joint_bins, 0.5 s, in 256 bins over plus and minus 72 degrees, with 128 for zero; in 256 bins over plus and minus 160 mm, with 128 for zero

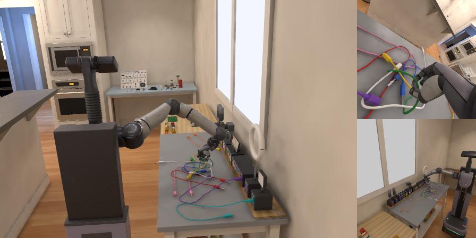R joints 118 39 -67 82 -111 91 17, 254 -521 879, 0 0 -100, 60 80 0, 0, tips 14 35 92, 16 43 93, 5 36 63, -8 34 56. Torso joints 750. Base. Camera -1206 -336 1582, 96 -3 -29, -5 -100 -4

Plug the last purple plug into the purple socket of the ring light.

115 140 141 98 128 129 140 2 129 130 125 128 124 125 128 128 124 128 128 125 128 128 128 128
